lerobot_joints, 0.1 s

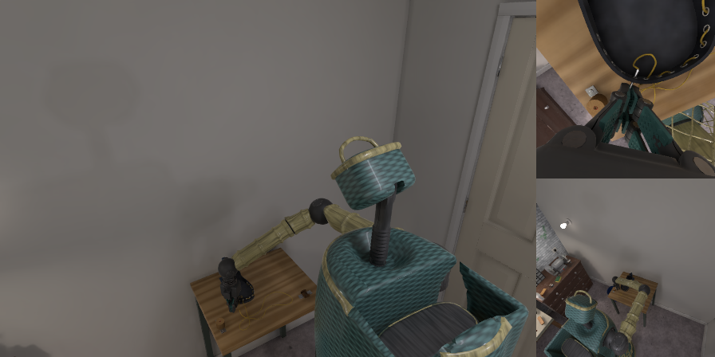R joints 84 -1 66 83 86 66 -52, 656 255 86, 1 -1 -100, -67 -75 0, 1. Torso joints 795. Camera -470 522 1313, 82 -35 -45, -42 -91 -5
{"j1.pos": 83.9, "j2.pos": -1.2, "j3.pos": 66.5, "j4.pos": 82.5, "j5.pos": 86.3, "j6.pos": 66.4, "j7.pos": -52.4, "grip.pos": 1, "t1.pos": 795.1}

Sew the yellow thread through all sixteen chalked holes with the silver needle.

{"j1.pos": 82.1, "j2.pos": 0.8, "j3.pos": 69.0, "j4.pos": 82.2, "j5.pos": 89.7, "j6.pos": 64.5, "j7.pos": -56.4, "grip.pos": 0, "t1.pos": 795.1}
